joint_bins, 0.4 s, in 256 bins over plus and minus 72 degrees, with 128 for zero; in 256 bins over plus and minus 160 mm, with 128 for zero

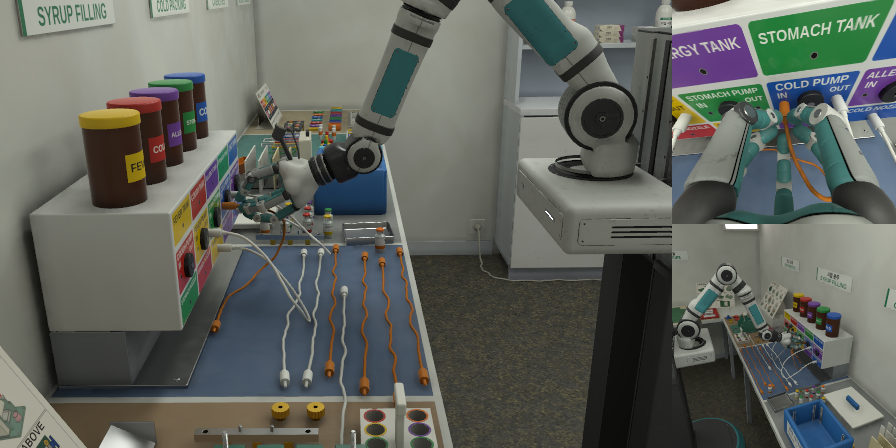R joints 10 32 125 -13 -45 157, 701 -71 984, 92 0 -39, -34 -48 -81, 21, tips 0 -16 144, 17 -4 145, 12 15 145, -12 16 145, -16 -5 145. Torso joints 697. Base. Camera 496 1192 1375, 2 -94 -33, -100 -2 -2

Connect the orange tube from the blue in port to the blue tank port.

129 123 134 127 128 128 52 128 127 129 128 128 128 127 127 128 128 128 128 128 128 128 128 128 128 128
